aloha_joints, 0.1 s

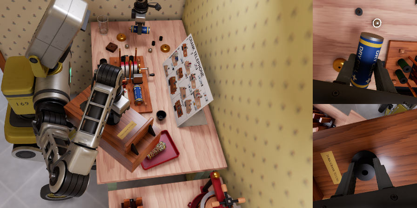R joints 147 59 -96 115 -42 115 20, 263 -243 1055, 0 1 -100, -70 71 1, 32. L joints 123 66 -114 95 103 -95 17, 436 379 875, 0 1 -100, -16 -99 -1, 35. Torso joints 233. Base. Camera 260 -723 1844, 17 54 -83, 98 -15 10
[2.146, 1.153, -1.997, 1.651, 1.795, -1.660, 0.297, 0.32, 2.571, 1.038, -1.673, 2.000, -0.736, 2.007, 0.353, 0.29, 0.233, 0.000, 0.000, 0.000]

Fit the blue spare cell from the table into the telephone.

[2.202, 1.101, -1.969, 1.756, 1.874, -1.692, 0.272, 0.00, 2.578, 1.031, -1.668, 1.989, -0.731, 2.016, 0.354, 0.00, 0.232, 0.000, 0.000, 0.000]
